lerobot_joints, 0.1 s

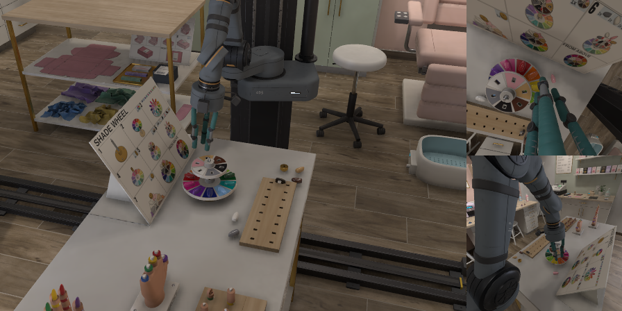R joints 50 -38 15 122 -23 46 23, 457 -223 128, 3 -13 -99, -64 -76 8, 31. Torso joints 702. Base. Camera 1769 -139 985, -82 1 -57, 1 100 1
{"j1.pos": 50.2, "j2.pos": -37.5, "j3.pos": 15.2, "j4.pos": 122.0, "j5.pos": -22.7, "j6.pos": 46.3, "j7.pos": 22.9, "grip.pos": 24, "t1.pos": 702.2, "forward.pos": 0.0, "left.pos": 0.0, "turn_left.pos": 0.0}

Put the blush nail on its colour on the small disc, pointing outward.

{"j1.pos": 55.9, "j2.pos": -37.5, "j3.pos": 21.8, "j4.pos": 125.8, "j5.pos": -11.5, "j6.pos": 37.1, "j7.pos": 12.0, "grip.pos": 24, "t1.pos": 702.3, "forward.pos": 0.0, "left.pos": -0.1, "turn_left.pos": 0.0}
